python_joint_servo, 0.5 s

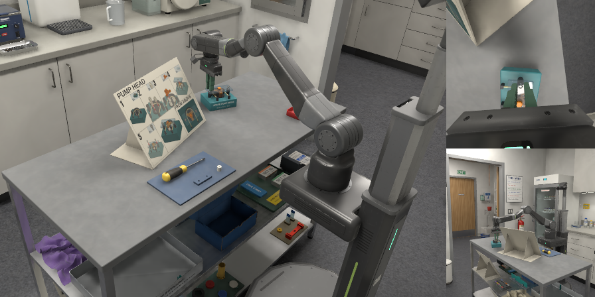R joints 2 68 31 0 81 95, 787 -91 96, 0 0 -100, 99 -12 0, 14. Torso joints 522. Base. Camera -496 1096 901, 59 -60 -54, -68 -73 6
arm.servo_j([0.035, 1.191, 0.542, -0.003, 1.411, 1.660])
arm.gripper.move(0.014)
torso.move(0.522)
base.move(0.000, 0.000, 0.000)

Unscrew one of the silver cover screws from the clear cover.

arm.servo_j([0.036, 1.189, 0.545, 0.001, 1.408, 2.613])
arm.gripper.move(0.000)
